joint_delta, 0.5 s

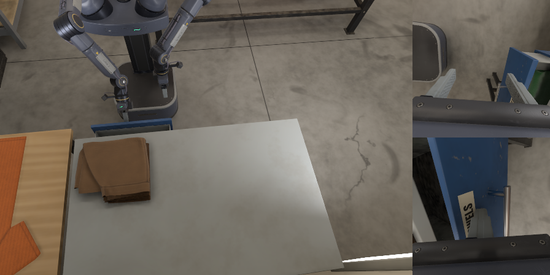R joints -6 87 6 77 -136 34 39, 623 -35 726, 64 1 -77, -77 0 -64, 0. L joints 25 61 34 97 -75 51 -34, 503 179 842, 7 0 -100, 100 3 7, 88. Torso joints 588. Base. Camera 1370 239 1998, -44 9 -89, 12 99 4

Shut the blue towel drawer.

R502543487379504465470500 B500500500
